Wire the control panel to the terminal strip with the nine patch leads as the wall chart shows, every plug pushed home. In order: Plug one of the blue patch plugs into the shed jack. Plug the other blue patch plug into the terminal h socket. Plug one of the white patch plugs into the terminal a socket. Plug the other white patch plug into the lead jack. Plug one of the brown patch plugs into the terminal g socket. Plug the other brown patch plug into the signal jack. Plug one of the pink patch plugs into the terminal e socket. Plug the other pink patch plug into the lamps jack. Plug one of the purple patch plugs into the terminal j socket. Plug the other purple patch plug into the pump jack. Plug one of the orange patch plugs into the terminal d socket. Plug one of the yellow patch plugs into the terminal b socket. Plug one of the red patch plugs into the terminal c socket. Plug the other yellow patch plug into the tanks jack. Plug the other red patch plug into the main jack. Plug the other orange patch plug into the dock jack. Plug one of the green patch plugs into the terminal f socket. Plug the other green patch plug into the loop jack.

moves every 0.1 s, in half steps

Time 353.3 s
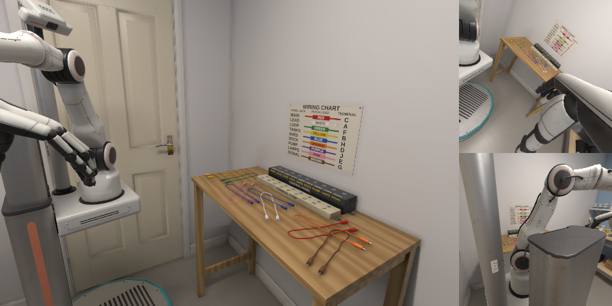C513 R398541360499600500576501565136t521485675i530648677m506649678r482650673l460647646e367473437

R501498504
Ri499500500m500497500
Ri497500500m500473498r500485502l500497502
Ri494500500m501438479r501441491l502469509
Ri493500499m502425446r502417458l509424494
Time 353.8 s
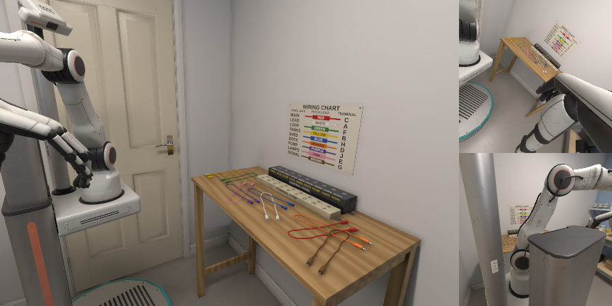C513 R398541360499600500576501564125t521485675i526648677m506614673r482623674l461636651e367473437

Rm503448440r503433425l510415454
Rm502479459r502471437l506449436
Rm501496485l501488453
Rm500499491r501500493l500502483
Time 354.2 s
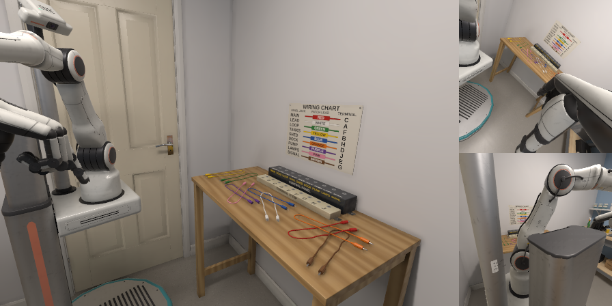C513 R398541360499600500576501564097t521484675i522643678m509562612r485557597l469554593e367473437

Ri500501500r501500497l501502492
R500496502t500506501i500496500l501501495
R500490502t500511501i500490500
R501490504t500514501i500488500
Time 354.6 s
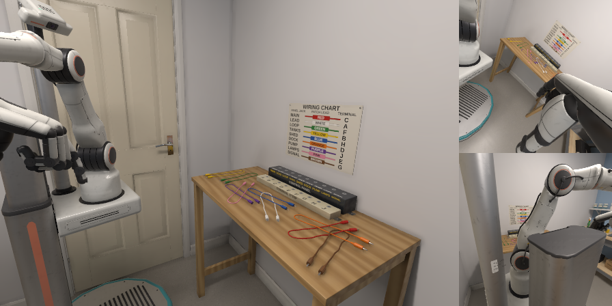C513 R398540360499600500576501564087t522491676i522637678m509562606r486557594l470556585e367473437

R501494504t500513500i500489500
Rt500512500i500488500
Rt500512500i500488500
Rt500512500i500489500
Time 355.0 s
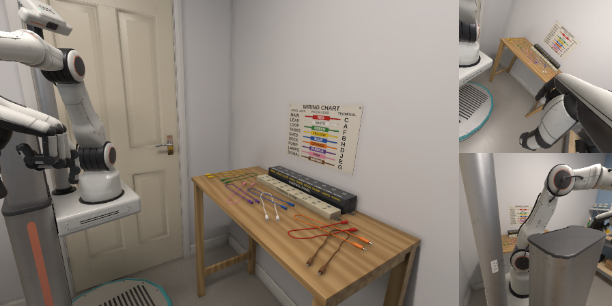C513 R398540360499600500576501564062t522508677i522621678m509562606r486557594l470556585e367473437

Rt500511500i500488493
R501498504t500509498i500488487
R501496506t500509493i501489480
Rt500510485i502490486
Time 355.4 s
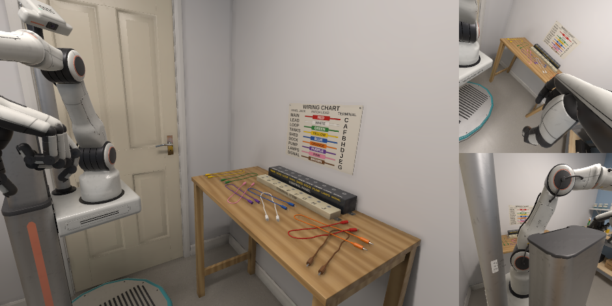C513 R398540361499600500576501564040t522522674i522604664m509562606r486557594l470556585e367473438

Rt500507486i502490493
Rt500504491i501490499
Rt501507492i500494500
Rt502512494i500494500
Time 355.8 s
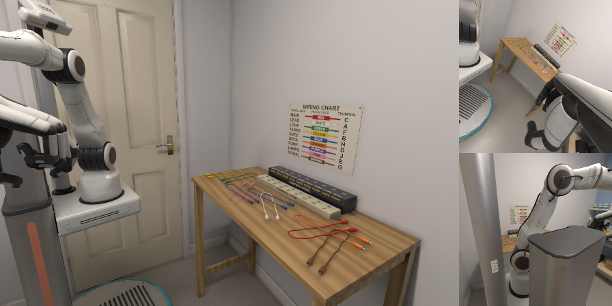C513 R398540361499600500576501565025t522531659i524592657m509562606r486557594l470556585e367473438

R501490504i501495500e500490502
R501476504t502507499e500476502
R501466504t501502500e500468502
R501470504t500501500i500499499e500470500
